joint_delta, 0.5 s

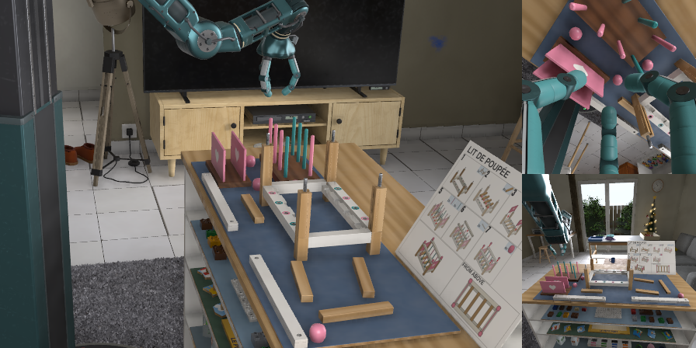R joints -39 37 73 41 -104 105, 423 366 253, 0 0 -100, 59 -81 0, 45, tips 0 -36 151, 24 14 151, -24 14 151. Torso joints 816. Base. Camera 638 -1628 795, -11 92 -36, 99 14 4

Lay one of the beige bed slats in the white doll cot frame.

R500500498500502498506t500501502i505503502m495503502
